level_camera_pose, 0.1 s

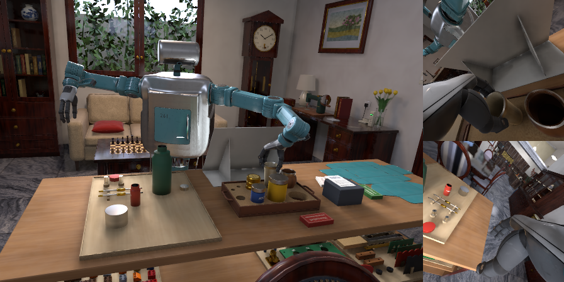R -599 298 1271, 0 100 0, 0 0 -100, 67, tips 16 6 124, 24 87 125, 7 88 126. L 280 443 1185, 0 100 0, 71 0 -70, 49, tips 16 -14 124, 23 -78 125, 6 -78 126. Base. Camera 1391, 2 28 96, 100 -6 0
R350575568500600500500500400067t500500500i500500500m500500500 L570611546500600500571500430049t500500500i500500500m500500500 B500500500

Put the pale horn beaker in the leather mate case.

Rt500499500 L570611546500600500571500430034t502469493i499515498m500515496
